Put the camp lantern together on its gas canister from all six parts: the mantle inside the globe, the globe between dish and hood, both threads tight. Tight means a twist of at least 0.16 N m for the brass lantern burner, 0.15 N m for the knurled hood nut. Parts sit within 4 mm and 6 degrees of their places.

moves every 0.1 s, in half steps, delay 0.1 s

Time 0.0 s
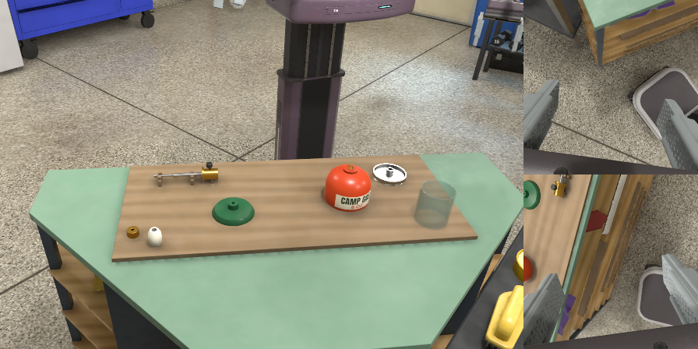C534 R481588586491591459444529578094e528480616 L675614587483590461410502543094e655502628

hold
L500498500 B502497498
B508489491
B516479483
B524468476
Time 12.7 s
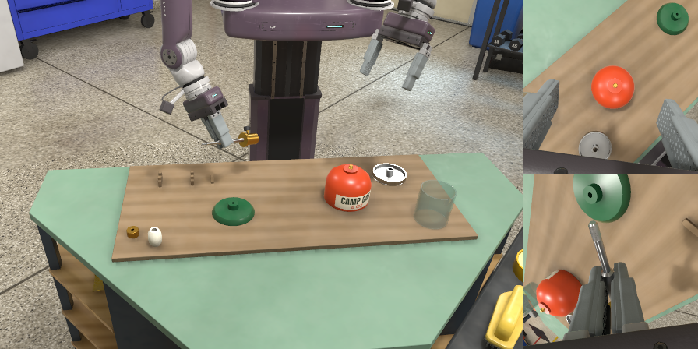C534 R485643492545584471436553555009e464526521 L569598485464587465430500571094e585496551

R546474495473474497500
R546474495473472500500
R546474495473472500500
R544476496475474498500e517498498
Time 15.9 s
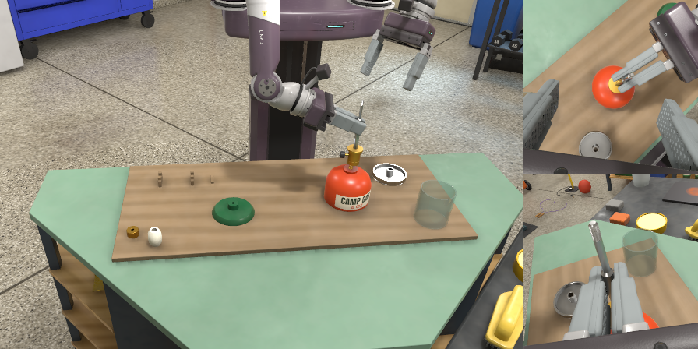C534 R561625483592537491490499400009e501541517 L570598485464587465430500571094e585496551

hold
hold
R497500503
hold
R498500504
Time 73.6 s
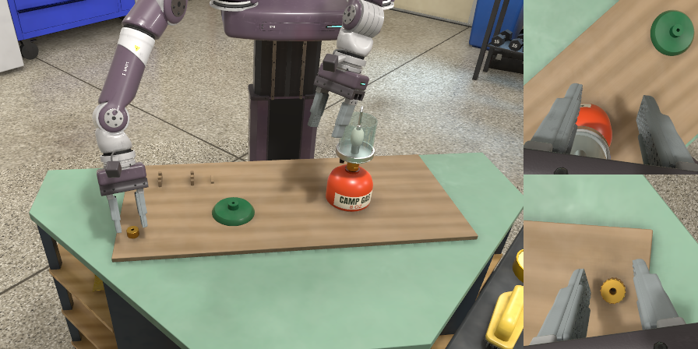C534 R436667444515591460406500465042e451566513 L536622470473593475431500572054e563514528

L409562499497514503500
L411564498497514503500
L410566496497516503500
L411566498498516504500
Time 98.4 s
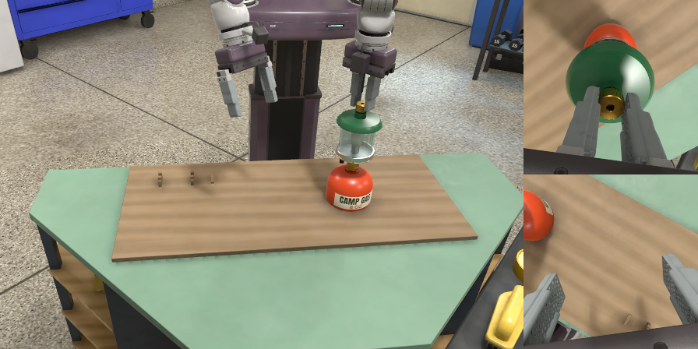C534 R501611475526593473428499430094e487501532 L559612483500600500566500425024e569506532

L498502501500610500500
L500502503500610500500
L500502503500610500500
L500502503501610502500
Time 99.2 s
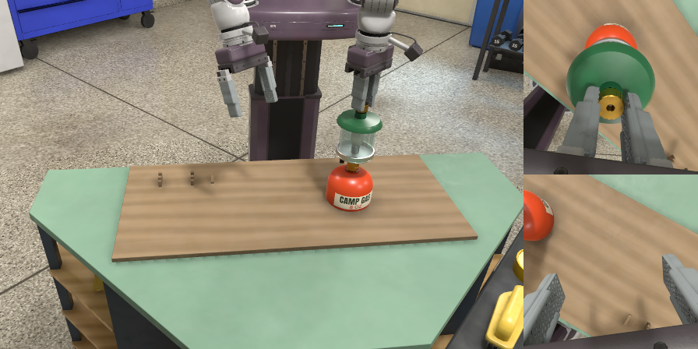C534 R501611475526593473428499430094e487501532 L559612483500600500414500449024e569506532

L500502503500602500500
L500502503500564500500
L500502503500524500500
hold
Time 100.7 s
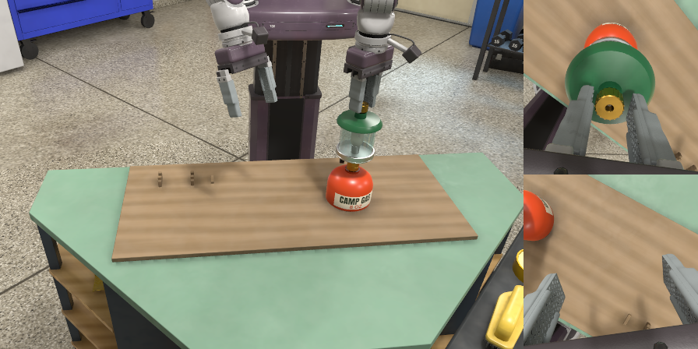C534 R500611475526593473428500430094e486501532 L559612483500600500429500429034e569507532

L501498504500390500500
L500498503500390500500
L501498502500390500500
L501500502500390500500
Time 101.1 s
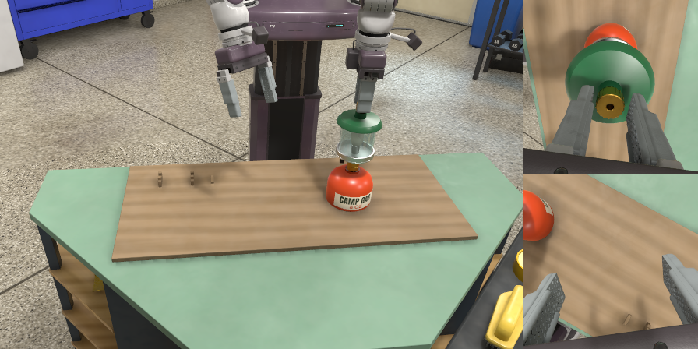C534 R501611475526593473428499430094e486501532 L559612483500600500505500400034e569506533

L501498504500390500500
L501498504500390500500
L500498503500390500500
L501498502499390498500
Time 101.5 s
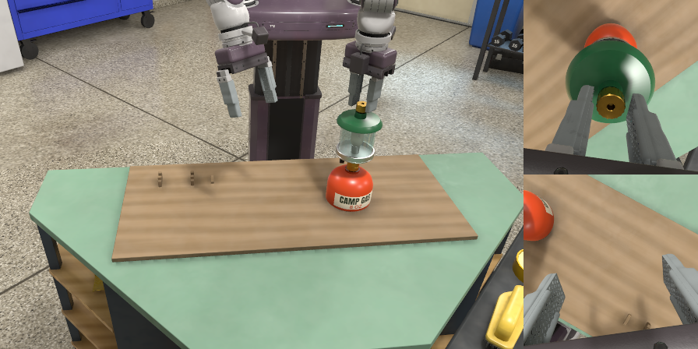C534 R501611475526593473428500430094e486501532 L559612483500600500577500437034e569507533

L501498502499390498500
L500498503500392500500
L500498503500390500500
L501498502500390500500
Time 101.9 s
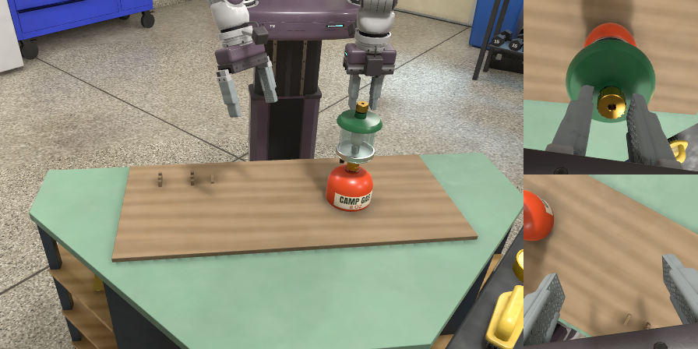C534 R500611475526593473428500430094e486501532 L559612483500600500597500524034e569507533

L503498503497390500500
L501498504497390500500
L500498503500390500500
L501498502500390500500
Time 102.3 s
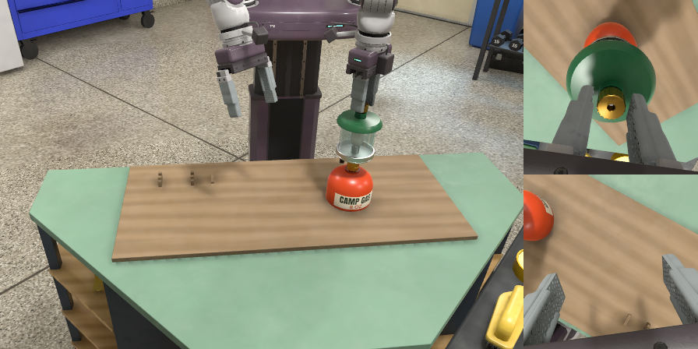C534 R501611475526593473428500430094e486501532 L559612483500600500548500588034e569507533

L501498502500390500500
L500498503499390498500
L500498503499390498500
L500498503497390500500
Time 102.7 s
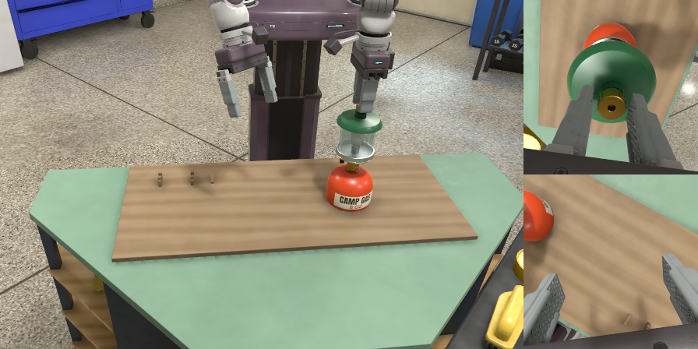C534 R501611475526593473428500430094e486501532 L559612483500600500477500597034e569507533

L503498503497390500500
L503498503500406500466
L501498502500482500500
L500498503500566500500
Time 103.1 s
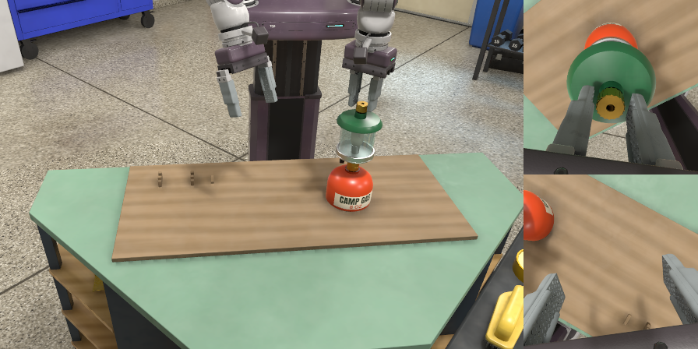C534 R500611475526593473428499430094e486501532 L559612483500600500415500552024e569507533

L500500503500604500500
L501500502500610500500
L501502502501610502500
L501502502501610502500
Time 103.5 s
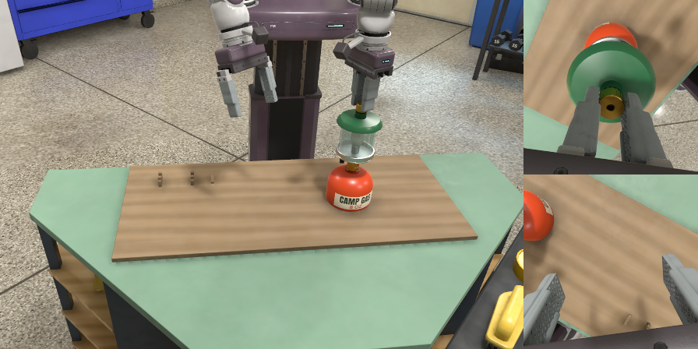C534 R501611475526593473428499430094e486501532 L559612483500600500472500596024e569507533

L501502502500610500500
L501502502500610500500
L501502502501610502500
L501502502501610502500
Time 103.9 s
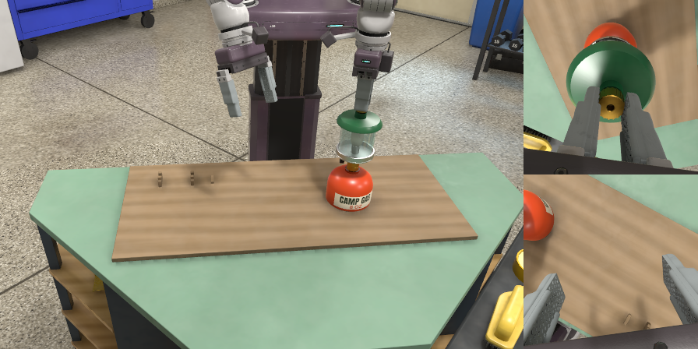C534 R500611475526593473428499430094e487501532 L559612483500600500543500590024e569507533

L501502502500610500500
L501502502500610500500
L501502502500610500500
L500502500500610500500
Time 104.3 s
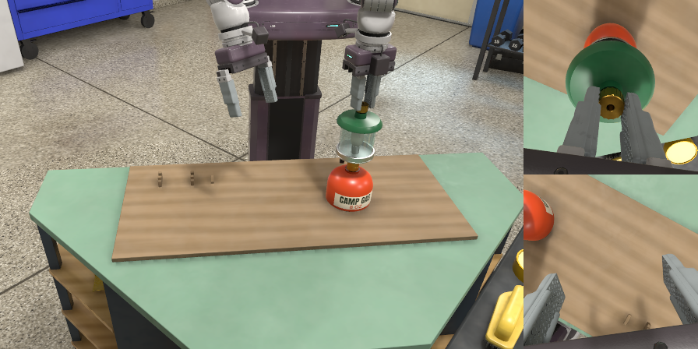C534 R500611475526593473428499430094e487501532 L559612483500600500596500529023e569507533

L500502500500610500500
Re500502500 L501502502500610500500e499498493
L500502503501610502500
L500502503500610500500
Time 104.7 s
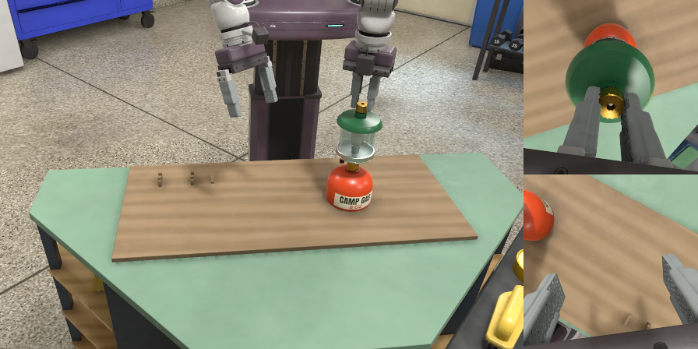C534 R501611475526593473428500430094e486501532 L559612483500600500580500441023e569507532

L500502503500610500500
L501502502500610500500
L501502502501610502500
L501502502501610502500
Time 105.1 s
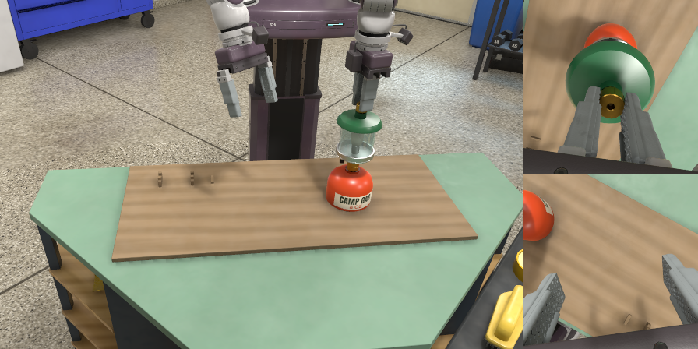C534 R501611475526593473428499430094e487501532 L559612483500600500520499402023e569507533

L501502502500610500500
L500502503500610500500
L501502502500610500500
L501502502500610500500
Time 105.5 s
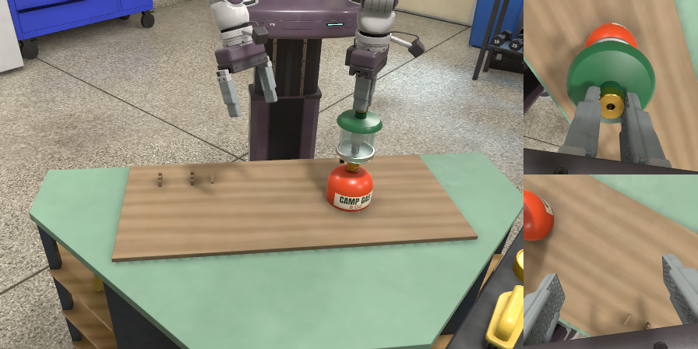C534 R500611475526593473428499430094e486501532 L559612483500600500441500419023e569507533

L501502502500610500500
L500502503500602500500
L501502502500564500500
hold
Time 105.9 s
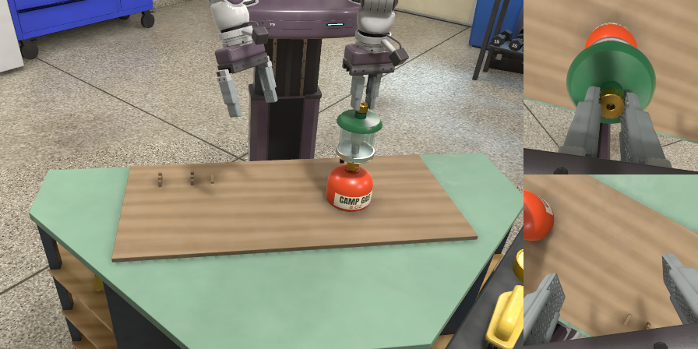C534 R501611475526593473428499430094e487501532 L559612483500600500401500486023e569507533

L501502502500504500500
hold
hold
L501498502500500500500
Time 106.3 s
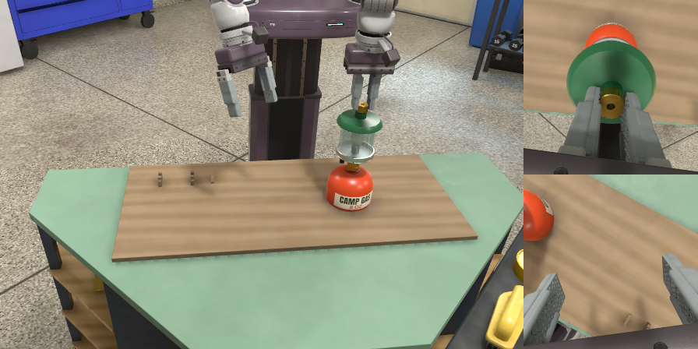C534 R500611475526593473428499430094e486501532 L559612483500600500400500497023e569507533

hold
hold
hold
L500500503500452500512
L500502503500406500500
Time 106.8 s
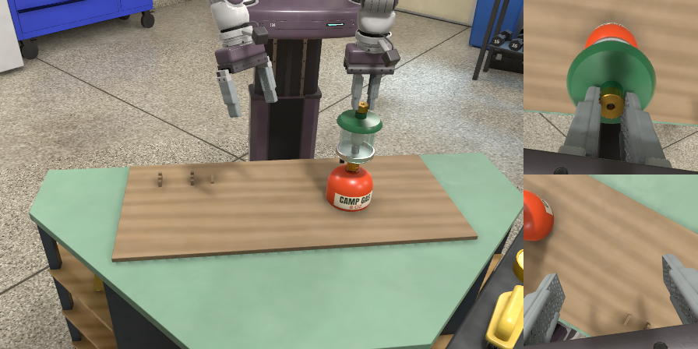C534 R500611475526593473428499430094e486501532 L559612483500600500400500493023e569507533

L500502503500390500500
L501498502499390498500
L501498502499388498500
L500498503500390500500
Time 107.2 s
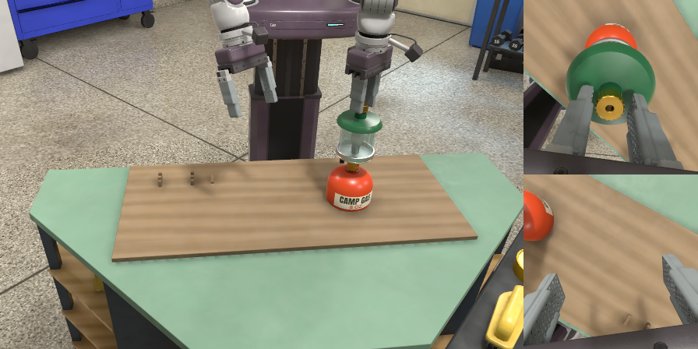C534 R501611475526593473428500430094e487501532 L559612483500600500437500422035e569507533

L500498503500390500500
L501498502499390498500
L501498502499390498500
L500498503500390500500
